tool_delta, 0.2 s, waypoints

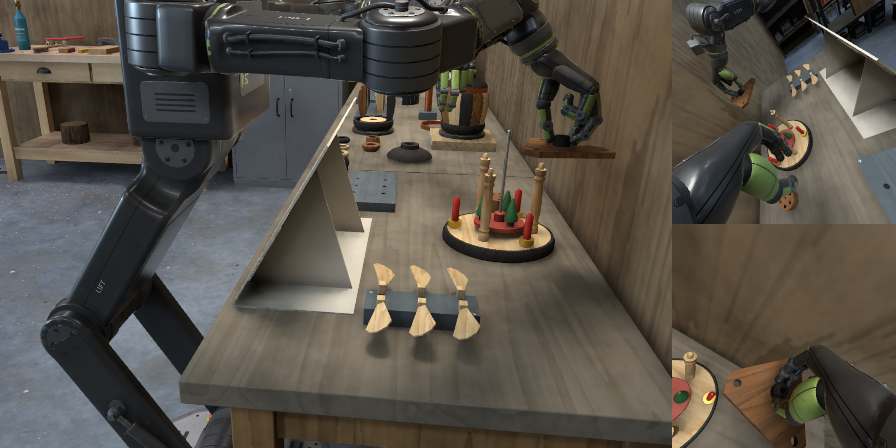R 364 209 940, 0 100 1, 99 0 -16, 19, tips 15 29 125, 24 62 126, 6 64 125, -10 42 58, -22 41 53. L 234 220 1290, 0 100 0, -10 0 99, 27, tips 15 -26 125, 24 -67 125, 7 -68 126, -10 -40 66, -22 -39 59. Base. Camera 464, 0 36 93, 100 -1 0

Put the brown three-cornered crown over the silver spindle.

R548499487499500487486t500507498i499494498m500497499r500500500l500500500 L500500500500500500501t500500500i500499500m500500500r500500500l500500499 B500500500
